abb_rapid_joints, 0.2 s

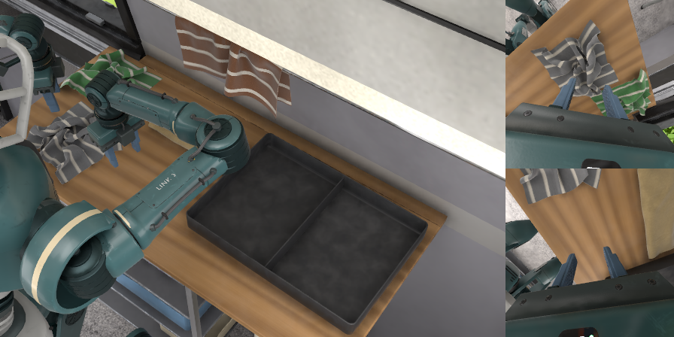R joints 99 12 -98 107 93 -82 15, 367 23 126, 7 0 -100, 98 -18 7, 50. L joints 111 65 -111 123 93 -82 11, 388 267 135, 8 0 -100, 70 71 6, 50. Torso joints 381. Base. Camera -256 -796 1290, 51 38 -78, 60 -80 0
T_ROB_R: MoveAbsJ [99.4,12.2,-97.8,107.3,93.3,-82.0,15.0], vmax, fine, tool0;
T_ROB_R: g_MoveTo 50.2;
T_ROB_L: MoveAbsJ [111.5,65.3,-111.3,123.3,92.7,-81.6,11.5], vmax, fine, tool0;
T_ROB_L: g_MoveTo 50.1;
Set_torso [381.0];
Set_base [0.0,0.0,0.0];

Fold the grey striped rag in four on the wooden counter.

T_ROB_R: MoveAbsJ [99.4,12.2,-97.8,107.2,93.3,-82.0,15.0], vmax, fine, tool0;
T_ROB_L: MoveAbsJ [110.8,62.9,-110.7,123.6,92.9,-81.1,14.1], vmax, fine, tool0;
Set_base [-0.2,13.0,-0.1];
